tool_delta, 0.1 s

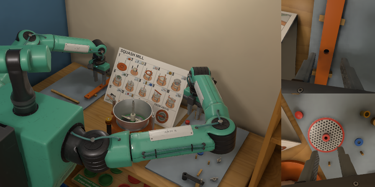R 265 956 1176, 0 100 -1, 71 0 -70, 35. L -196 1042 1557, 0 100 1, -83 0 56, 46. Base. Camera 1108, 2 58 81, 100 -3 0

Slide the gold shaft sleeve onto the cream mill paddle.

R523543524501501483500 L500500500
